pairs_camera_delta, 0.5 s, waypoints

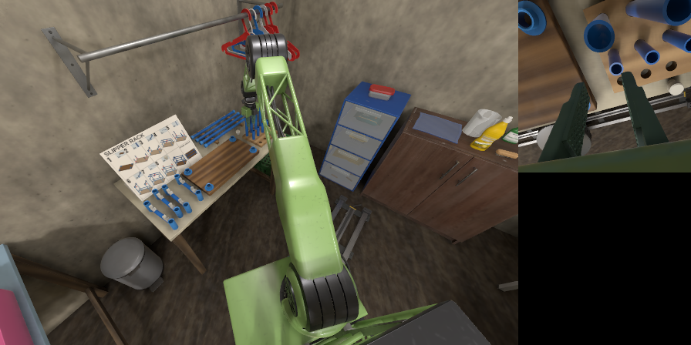R -53 -309 1268, 0 66 75, 68 -55 49, 38. Base. Camera 890, 0 -66 -75

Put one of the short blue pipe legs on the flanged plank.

position x=+14 y=-6 z=+12 rotation rx=+0.1 ry=-3.0 rz=-3.3 | base forward=+0 left=+0 turn_left=+0.0
